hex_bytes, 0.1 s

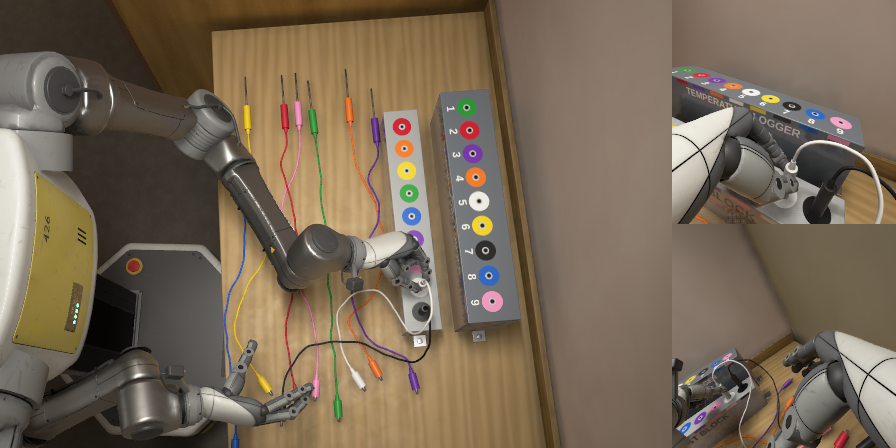R -105 1247 58, 56 50 66, 76 0 -65, 104, tips 9 -10 133, 25 112 135, 7 113 135, -11 113 131. L 149 1330 222, 52 71 -48, -71 5 -70, 1, tips 17 -39 135, 17 -63 135, 7 -49 67, -11 -47 60. Base. Camera 1460, -1 97 24, 100 1 0

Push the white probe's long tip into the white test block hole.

7FF80680580080080000080080080080080080080080080080080080080E8007EC800800800FFF7E68968347E6773834800800800800800800800800800
